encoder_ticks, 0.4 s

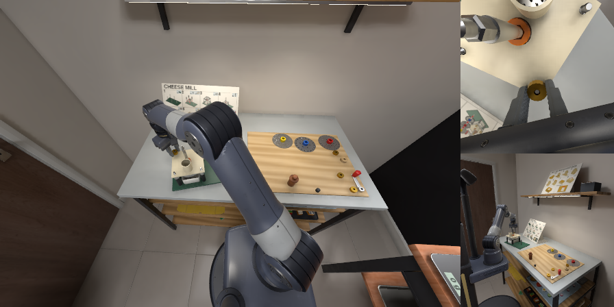R joints -47 52 53 0 75 -11, 461 431 121, 1 0 -100, -85 53 -1, 27. Torso joints 521. Base. Camera 17 157 679, 62 2 -79, 3 -100 0
1512,2643,2649,2045,2897,1926,27,521,0,0,2048

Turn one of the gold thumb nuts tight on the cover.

1513,2639,2656,2049,2891,2507,17,521,0,0,2048
